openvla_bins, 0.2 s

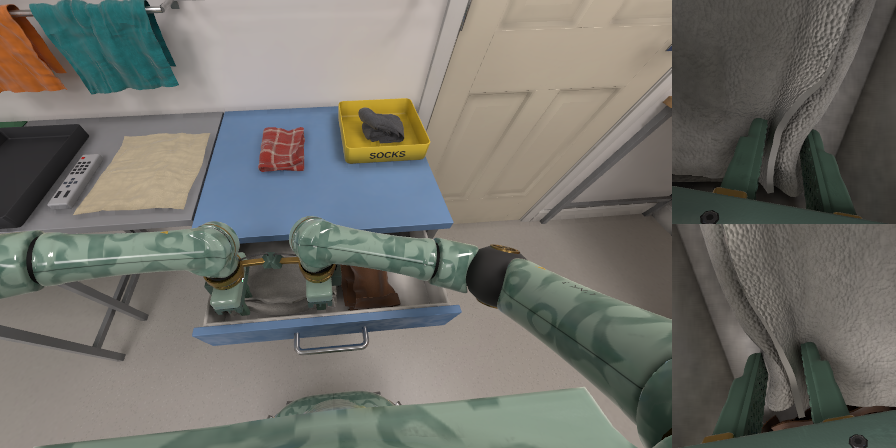R -35 169 587, 0 68 74, -9 -73 67, 27. L -205 180 580, 2 67 74, 10 74 -67, 27. Base. Head -5 55. Camera 1282, 0 -57 -82

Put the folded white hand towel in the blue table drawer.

128 126 128 131 128 128 88 128 127 129 131 127 129 87 128 128 128 128 128
